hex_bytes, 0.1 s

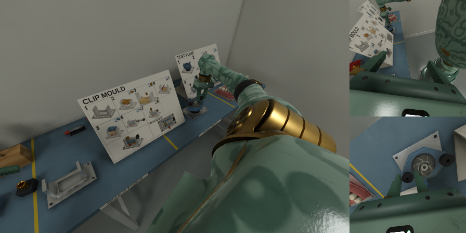R 163 469 665, 0 100 1, -90 0 -43, 33. L -298 273 62, 72 46 52, 39 35 -85, 110. Base. Camera 552, 0 69 73, 100 0 0

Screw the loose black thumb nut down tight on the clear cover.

80E7FF7FF7FF80B530B22800800800800800800000800800800
